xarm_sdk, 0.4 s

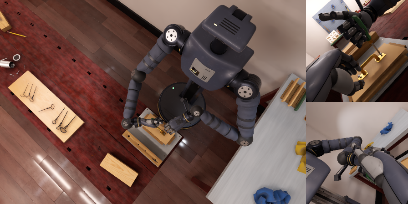R 397 -30 1067, -99 12 11, 13 99 2, 0, tips 67 94 80, 23 49 70, 5 49 70, -12 43 67, -29 47 62. L 413 49 967, 35 -13 -93, -87 32 -37, 21, tips 14 -29 124, 21 -65 125, 4 -65 125, -12 -65 122, -28 -67 109. Base. Camera 601 64 2089, -21 -17 -96, -65 76 1
right.set_servo_cartesian([396.6, -30.2, 1067.4, 10.8, -83.5, -18.0])
right.set_gripper_position(0)
right.move_thumb(67.3, 94.3, 79.5)
right.move_index(22.5, 49.5, 70.1)
right.move_middle(4.8, 48.7, 69.7)
right.move_ring(-11.8, 43.3, 67.3)
right.move_little(-29.4, 46.8, 62.0)
left.set_servo_cartesian([413.1, 48.7, 966.9, -158.0, -0.2, -110.1])
left.set_gripper_position(182)
left.move_thumb(14.5, -29.2, 124.1)
left.move_index(21.0, -64.8, 125.4)
left.move_middle(4.0, -64.6, 125.4)
left.move_ring(-12.4, -65.2, 121.5)
left.move_little(-27.8, -67.5, 109.3)
base.move(0.0, 0.0, 0.0)

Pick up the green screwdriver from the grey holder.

right.set_servo_cartesian([395.0, -33.6, 1064.2, 8.0, -83.8, -13.0])
right.move_thumb(64.8, 95.5, 80.1)
right.move_index(22.5, 49.4, 66.2)
right.move_middle(4.9, 49.4, 66.7)
right.move_ring(-11.9, 43.9, 64.7)
right.move_little(-29.4, 47.0, 60.8)
left.set_servo_cartesian([412.7, 48.3, 967.0, -158.0, -0.2, -110.1])
left.move_thumb(14.7, -29.5, 124.1)
left.move_index(21.0, -64.6, 125.3)
left.move_middle(4.0, -64.3, 125.3)
left.move_ring(-12.4, -64.8, 121.5)
left.move_little(-27.8, -66.9, 109.3)
